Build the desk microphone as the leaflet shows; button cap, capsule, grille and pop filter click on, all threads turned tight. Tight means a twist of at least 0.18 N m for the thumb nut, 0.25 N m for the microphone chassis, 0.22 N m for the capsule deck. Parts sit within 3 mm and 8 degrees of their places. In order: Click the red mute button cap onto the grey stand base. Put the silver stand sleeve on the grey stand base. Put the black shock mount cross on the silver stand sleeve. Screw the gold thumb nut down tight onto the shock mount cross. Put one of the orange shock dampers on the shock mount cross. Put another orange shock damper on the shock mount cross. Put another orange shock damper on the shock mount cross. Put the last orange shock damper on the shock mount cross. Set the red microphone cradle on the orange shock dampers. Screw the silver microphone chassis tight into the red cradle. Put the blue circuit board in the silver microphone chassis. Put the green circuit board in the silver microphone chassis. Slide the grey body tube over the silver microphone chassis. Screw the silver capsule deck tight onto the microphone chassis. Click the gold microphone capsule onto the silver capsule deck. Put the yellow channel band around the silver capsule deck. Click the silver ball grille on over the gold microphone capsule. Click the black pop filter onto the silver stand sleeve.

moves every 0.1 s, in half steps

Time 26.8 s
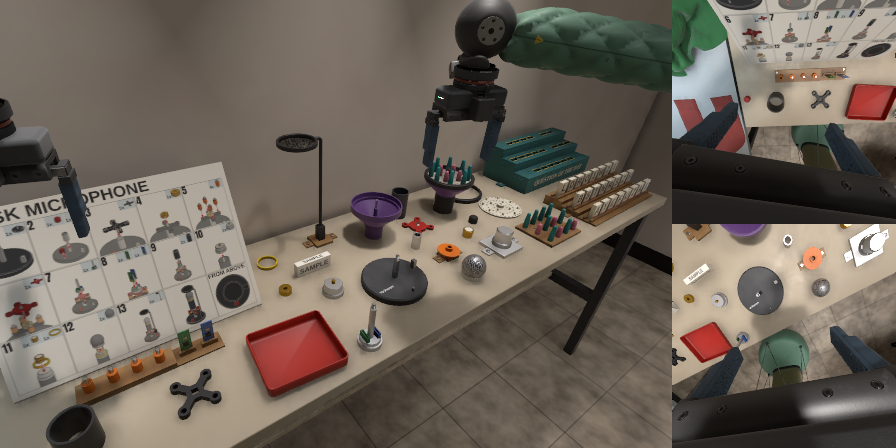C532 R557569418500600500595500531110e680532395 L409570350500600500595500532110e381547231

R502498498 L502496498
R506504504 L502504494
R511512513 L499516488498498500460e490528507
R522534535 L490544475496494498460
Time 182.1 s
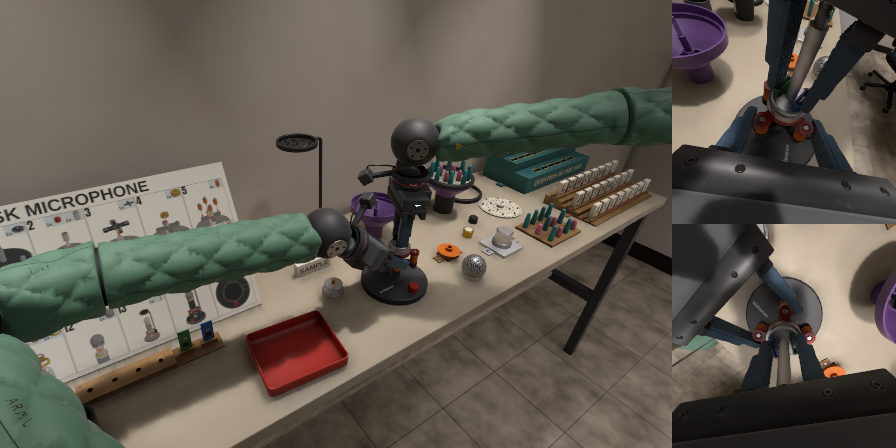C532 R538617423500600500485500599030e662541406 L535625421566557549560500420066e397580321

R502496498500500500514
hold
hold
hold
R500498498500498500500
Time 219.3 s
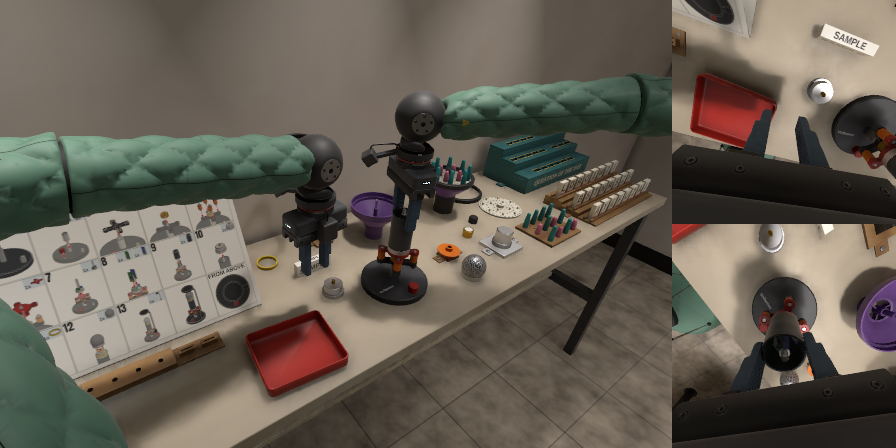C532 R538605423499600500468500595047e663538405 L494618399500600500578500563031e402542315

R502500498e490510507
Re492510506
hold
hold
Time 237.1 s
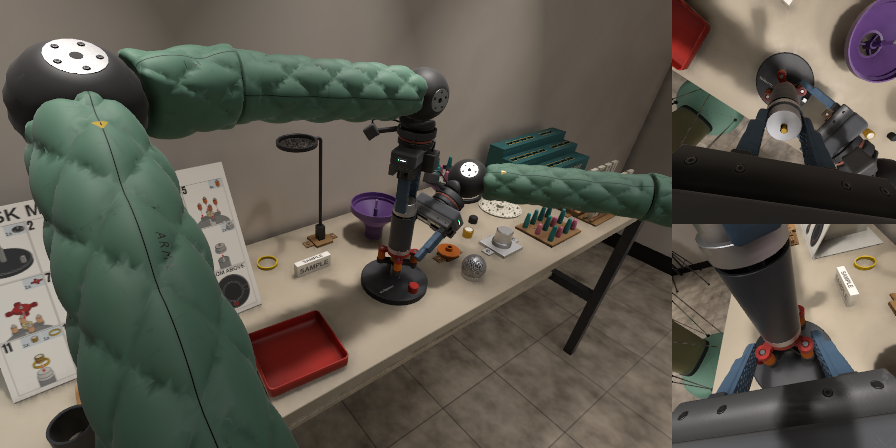C532 R541624425434557451440500580066e693583402 L538595423500600500551501586040e439526345

L498496498500500500490
L498496496502500500490
L498496496502502500490
L498496498500520500500
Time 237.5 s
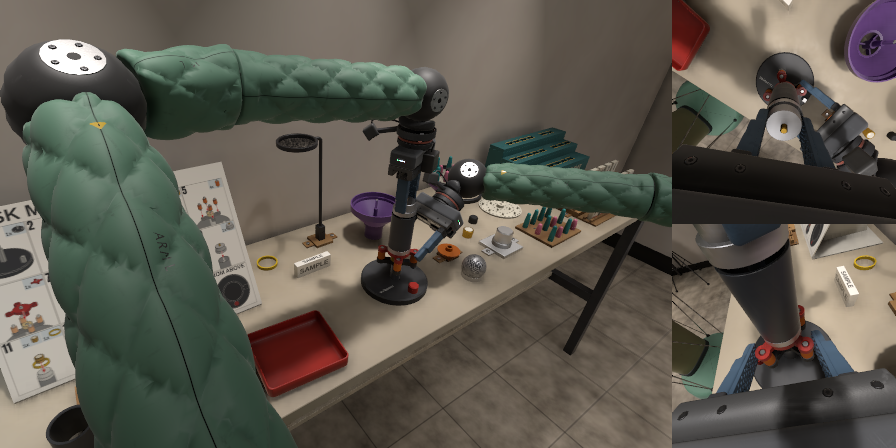C532 R541624425434557451440500580066e693583402 L538595423500600500552500586040e439527345

L500496498500544500500e501524514
L500496498500572500500
L500496498500598500500e493546520
L498496498500608498500
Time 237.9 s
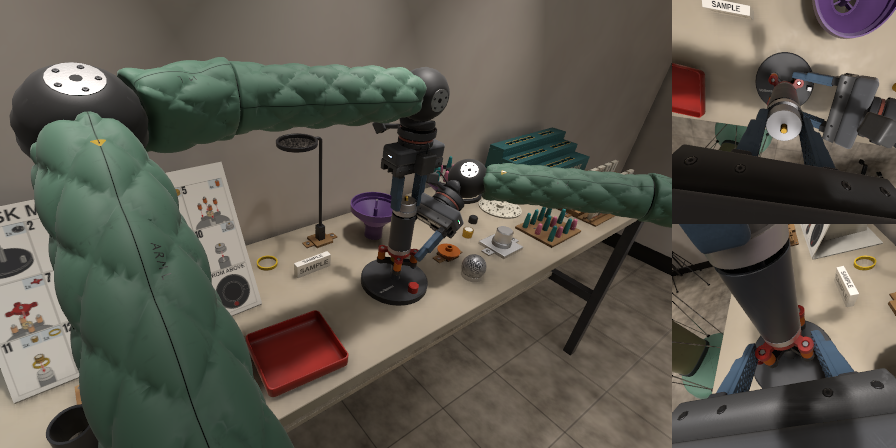C532 R541624426434557451440500580066e693583402 L538595423499600500591501541040e438532346

L498496498500612498500e493548520
L500496496500614498500
L500496496500616500500e497548520
L500496498500614500500
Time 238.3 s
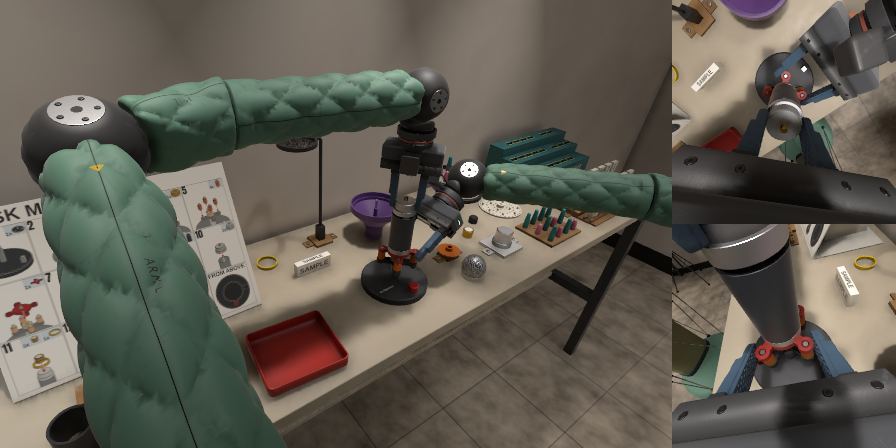C532 R541624425434557450440500580066e693583402 L538596423499600501591501459040e435540349

L500496498498614498500e501546520
L500496498498612498500
L500496496498614500500e501540516
L500498496498616500500
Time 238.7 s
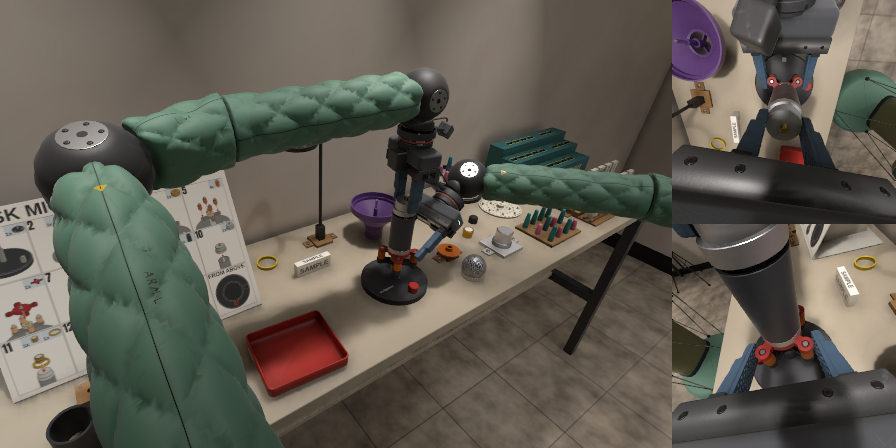C532 R541624425434556450440500580066e693583402 L538595423500600501532501405040e434548351

L500496496498614500500e503538516
L498498496498614500500
L498498496498616500500e503538514
L498498496498614500500
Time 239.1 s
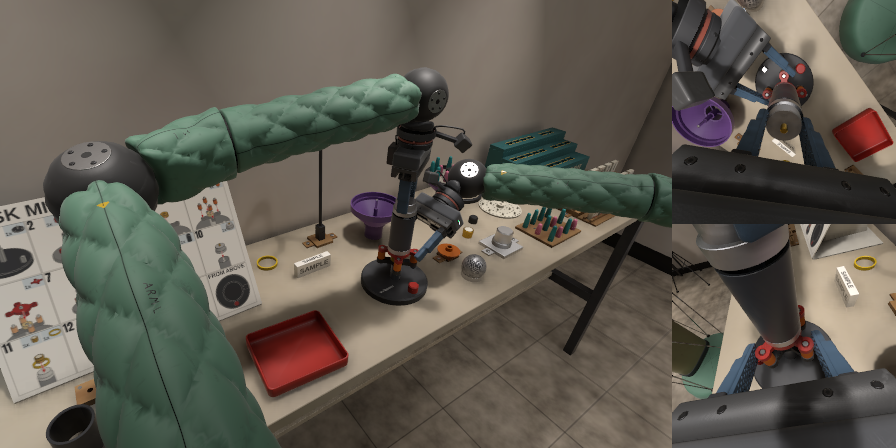C532 R541624425434557450440500580066e693583402 L538596423500600501450501414040e433554353

L500496496498614500500e507532514
L500496496498612502500
L500496496498616502500e509530513
L498498496498616500500
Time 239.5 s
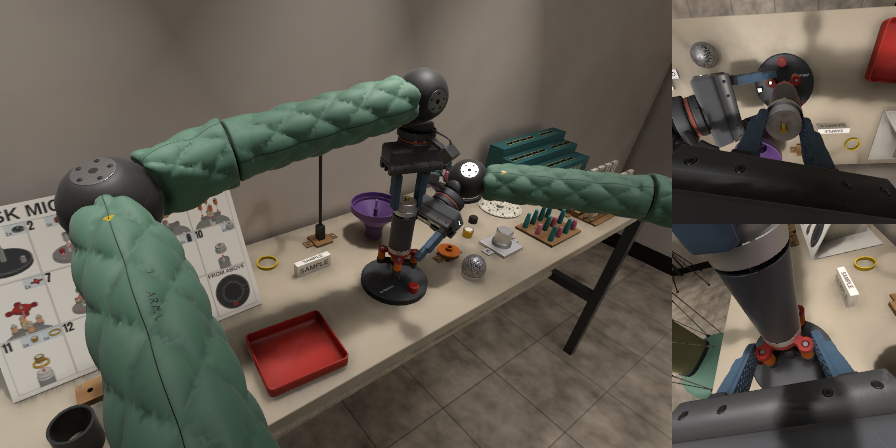C532 R541624425434556450440500580066e693583402 L538596423501600500402501480040e433560355

L498498496498614500500e507528512
L498496496500612502500
L498496496500614502500
L498496498500596502500e511522511
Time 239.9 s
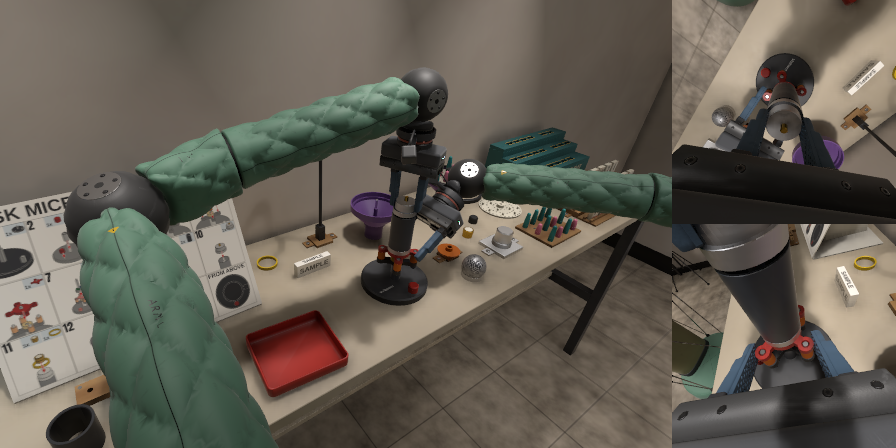C532 R541624425434557451440500580066e693583402 L538596423501600500418501558040e434565356

L498496498500572502500
L498496496500542502500
hold
hold
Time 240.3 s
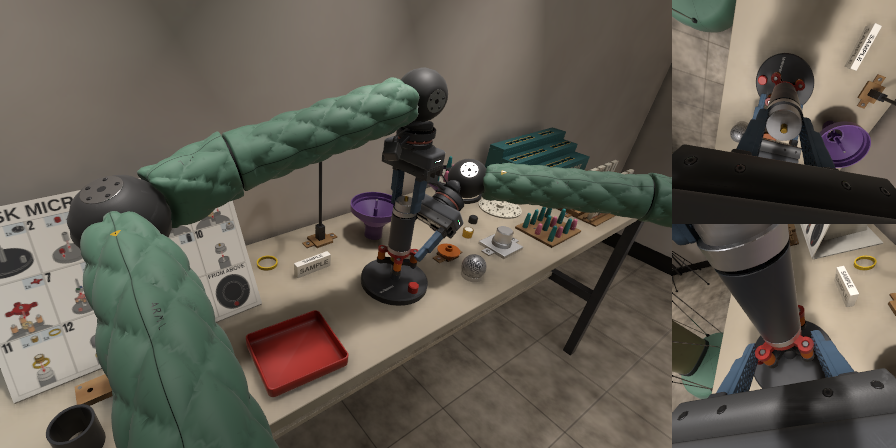C532 R541624425434557451440500580066e693583402 L538596423501600500436501576040e434567356

L498496498500500502512
hold
hold
hold
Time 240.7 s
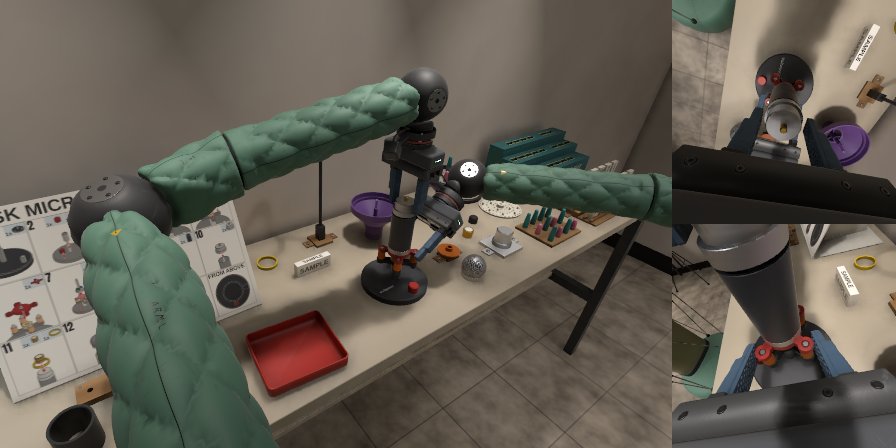C532 R541625425434557451440500580066e693583402 L538596423500600500436500577052e434566356

L500498496500498500500
L500498496500480500500
L500496498500458500500
L498496498500428500500e502492500
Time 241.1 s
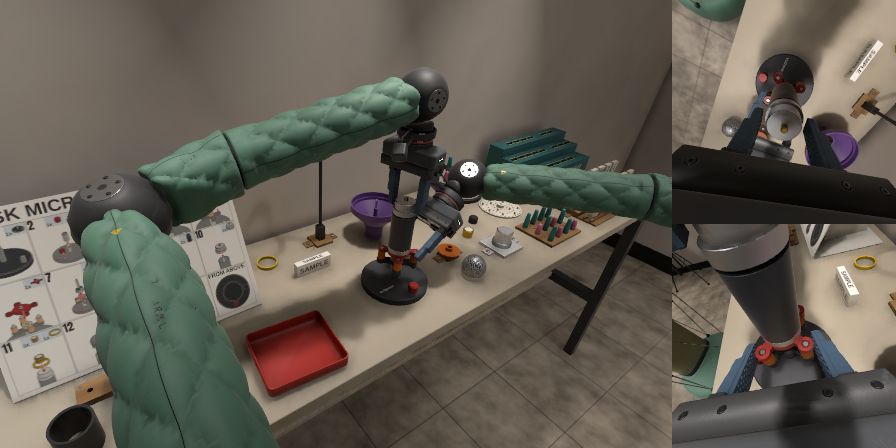C532 R541625425434557451440500580066e693583402 L538596423500600500425500566052e434566356

L498498498500402500500
L498496496502388500500e502484498
L500498496502384500500
L500496496500386500500e506482500
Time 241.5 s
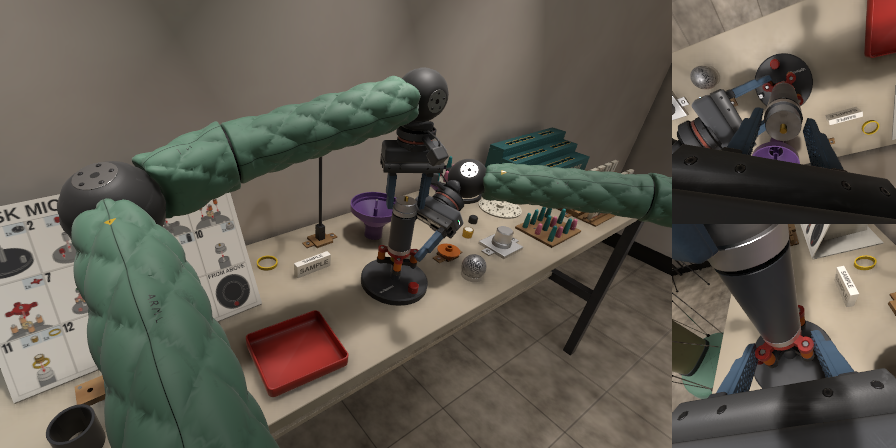C532 R541625425434557451440500580066e693583402 L538596423500600500401500484052e433561355

L500496498500388500500
L498496498500388500500e506482500
L498496498500386500500
L500496498500388500500e506482500
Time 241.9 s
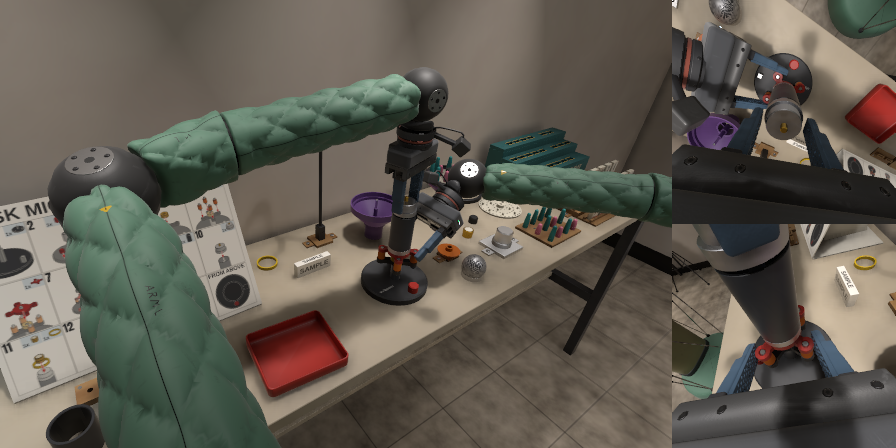C532 R541625425434557451440500580066e693583402 L538596423500600500436500423052e434556354

L500498498500384500500
L498496496500384500500e506480498
L498498496500386500500
L498496498500386500500e508478498
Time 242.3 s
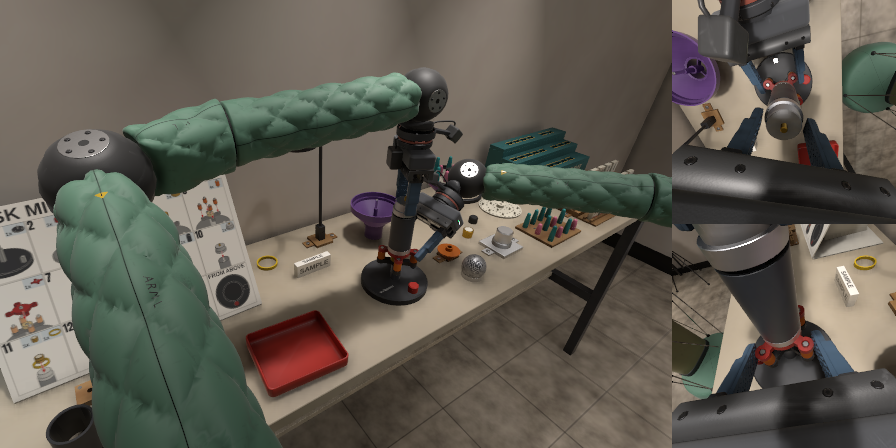C532 R541625425434557451440500580066e693583402 L538596423500600500526500403052e434550352

L500496498500384500500
L500496496500386500500e510474497
L500496496500388500500
L498496498500386500500e512474497
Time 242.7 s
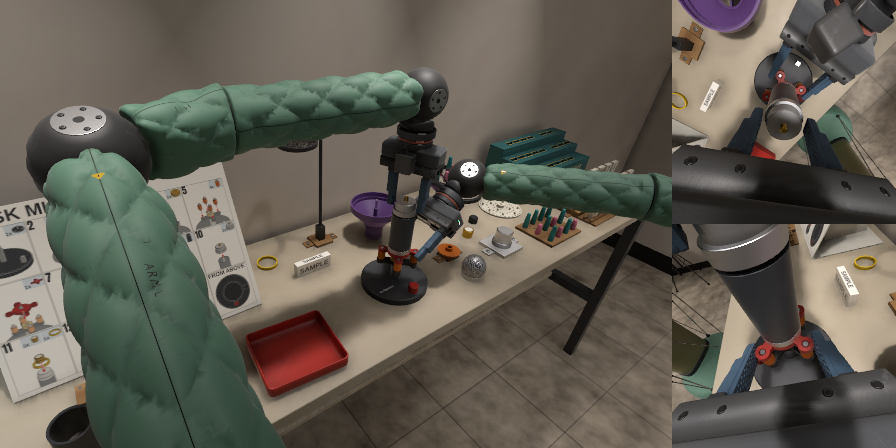C532 R541625425434557451440500580066e693583402 L538596423500600500589500454052e435543350

L498498498500386500500
L498498498500384500500e516470497
L500498496500388500500
L500494496500388502500e516470497
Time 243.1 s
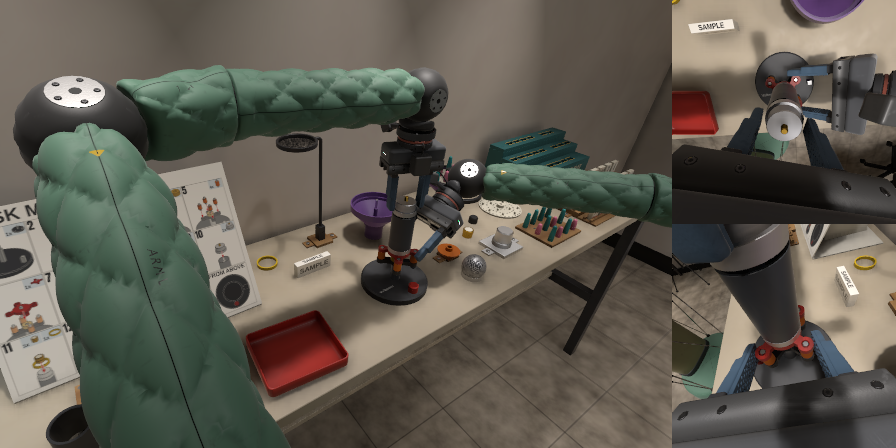C532 R541625425434557451440500580066e693583402 L538596423500600500593500536052e436535347

L500496496500390500500
L498496498502404500500e516474497
L498498498500428500460
L500496498500460500460
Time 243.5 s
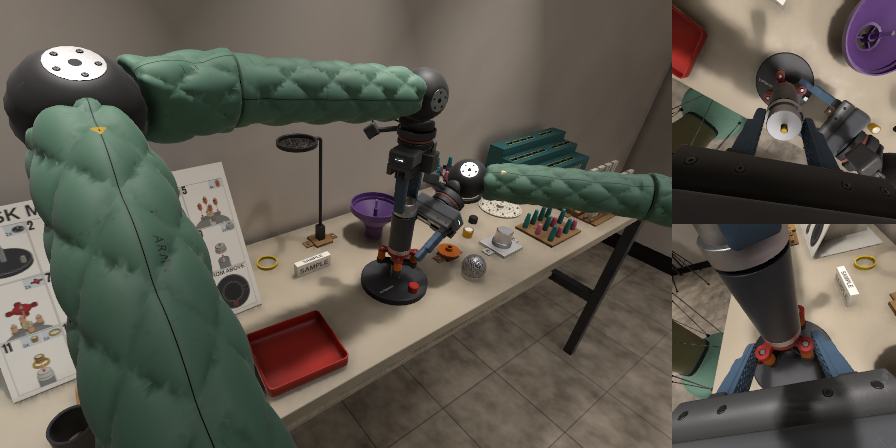C532 R541624425434557451440500580066e693583402 L538596423500600500554501584040e439528345

L500498498500484500460
L498498498502498500490
L498498496502502500490
L498498496500520500490
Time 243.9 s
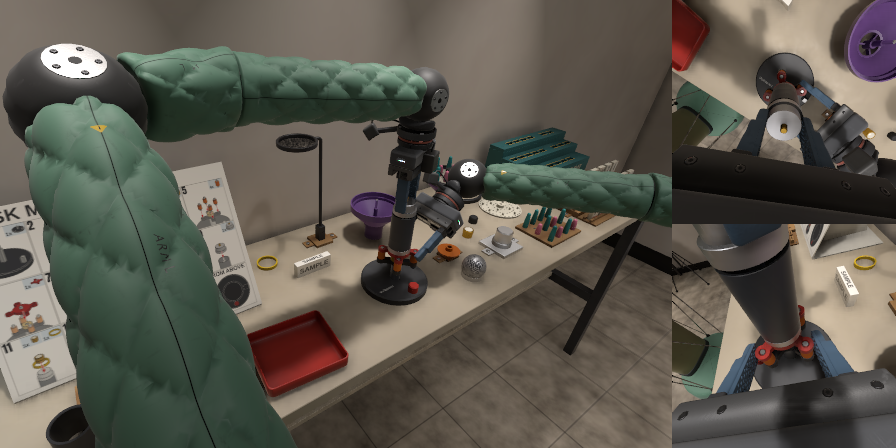C532 R541624425434557451440500580066e693583402 L538596423500600500553500585040e439528345

L500498498500542500500e501524514
L500498498500572500500
L500498498500598498500e493546520
L498498496500610498500
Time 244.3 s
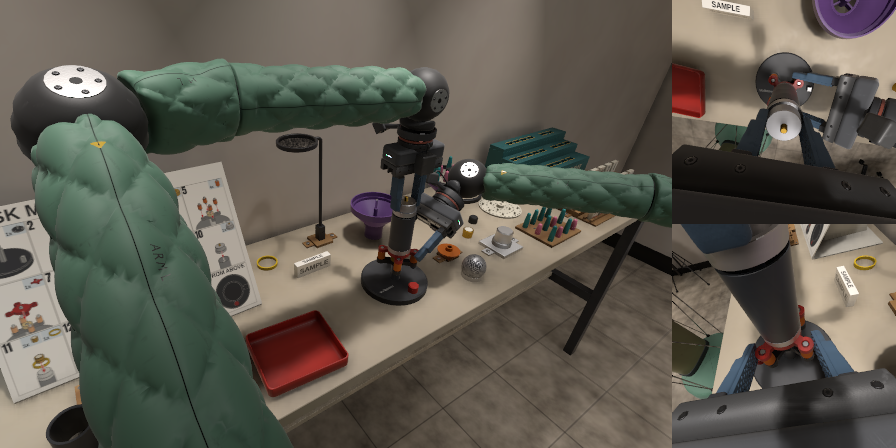C532 R541625425434557451440500580066e693583402 L538596423499600500591501541039e437533347

L500498496500612498500e493550520
L500498496500616498500
L500498496498616500500e497548520
L500498496498612498500
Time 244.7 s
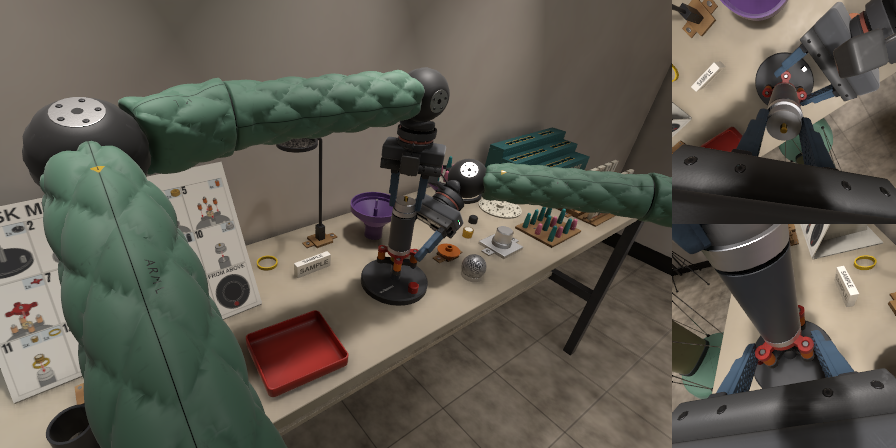C532 R541624425434557451440500580066e693583402 L538596423499600501592501460040e435541349

L500498496498614498500e499546518
L500498496498614498500
L500498496498614500500e503542518
L500498496498614500500
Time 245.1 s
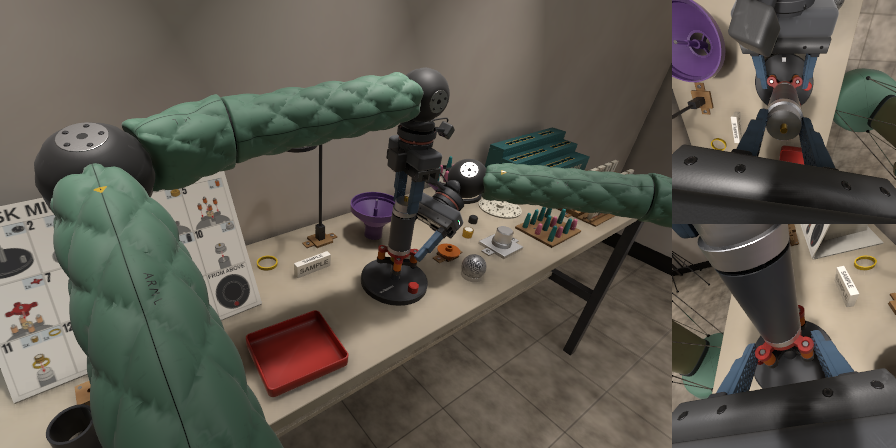C532 R541624425434557450440500580066e693583402 L538596423500600501531501405039e434548351

L500498496498612500500e503538516
L498498496498614500500
L498498496498614500500e507534516
L498498496498616500500
